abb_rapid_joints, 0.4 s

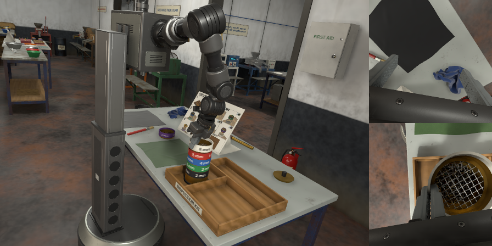R joints 56 115 -123 116 -30 10 -14, 35 -542 198, -3 34 -94, 100 8 -1, 4. L joints 111 65 -122 144 -75 -5 105, 320 379 323, 0 -1 -100, 87 50 0, 110. Torso joints 935. Base. Camera -649 -1288 654, 60 72 -34, 79 -60 12
T_ROB_R: MoveAbsJ [55.6,114.6,-122.8,115.7,-30.2,9.7,-14.2], vmax, fine, tool0;
T_ROB_R: g_MoveTo 3.8;
T_ROB_L: MoveAbsJ [111.1,65.5,-122.4,143.8,-75.0,-5.0,105.1], vmax, fine, tool0;
T_ROB_L: g_MoveTo 110.0;
Set_torso [935.2];
Set_base [0.0,0.0,0.0];

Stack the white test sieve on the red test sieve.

T_ROB_R: MoveAbsJ [56.0,114.0,-124.0,115.2,-29.3,9.5,-14.3], vmax, fine, tool0;
T_ROB_R: g_MoveTo 0.0;
T_ROB_L: MoveAbsJ [111.1,65.4,-122.4,143.8,-75.0,-5.0,105.1], vmax, fine, tool0;
